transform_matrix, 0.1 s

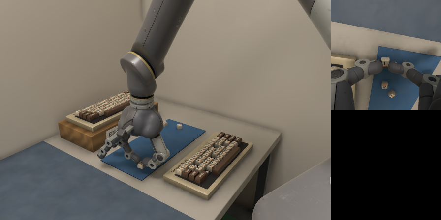R 574 85 40, 5 2 -100, 89 46 6, 8, tips 0 -18 158, 30 113 166, 0 14 160, -30 116 164. Camera -16 405 497, 76 -51 -41, -56 -83 0
matrix: -0.461 0.886 0.053 0.574 0.887 0.460 0.023 0.085 -0.004 0.058 -0.998 0.040; gripper: 0.008; thumb: 0.000 -0.018 0.158; index: 0.030 0.113 0.166; middle: 0.000 0.014 0.160; ring: -0.030 0.116 0.164

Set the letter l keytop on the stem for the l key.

matrix: -0.249 0.966 0.065 0.567 0.968 0.249 0.011 0.051 -0.006 0.066 -0.998 0.063; gripper: 0.000; thumb: 0.000 -0.015 0.157; index: 0.030 0.112 0.166; middle: 0.000 0.011 0.159; ring: -0.030 0.111 0.167
